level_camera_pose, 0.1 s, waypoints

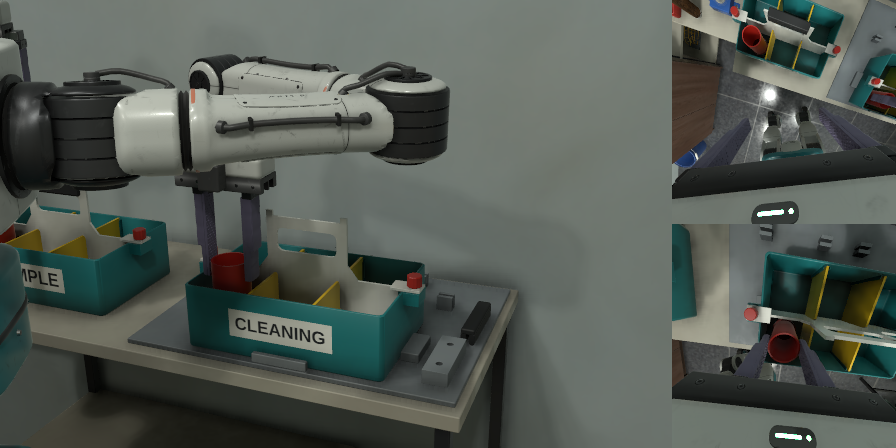R -151 421 1020, 0 100 0, 93 0 -38, 53. L -490 229 1050, 0 100 0, 100 0 7, 128. Base. Camera 1376, -1 33 94, 100 2 0
R462605505500600500593500462053 L378557513500600500600500507128 B500500500

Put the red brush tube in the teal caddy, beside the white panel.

R462605505500600500593500462047 B501500500
